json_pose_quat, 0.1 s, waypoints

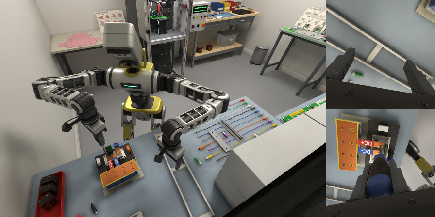R 433 -54 236, 0 0 -100, -52 -86 0, 29. L 450 260 168, 0 0 -100, -62 -79 0, 86. Base. Camera 795 281 807, -72 -10 -69, -15 99 0
{"right": {"position": [0.433, -0.054, 0.236], "rotation": [0.000, 0.963, -0.268, 0.002], "gripper": 0.029}, "left": {"position": [0.450, 0.260, 0.168], "rotation": [0.002, 0.945, -0.327, 0.001], "gripper": 0.086}, "base": [0.000, 0.000, 0.000]}

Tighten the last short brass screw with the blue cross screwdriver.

{"right": {"position": [0.433, -0.054, 0.235], "rotation": [0.000, 0.999, -0.042, 0.001], "gripper": 0.000}}
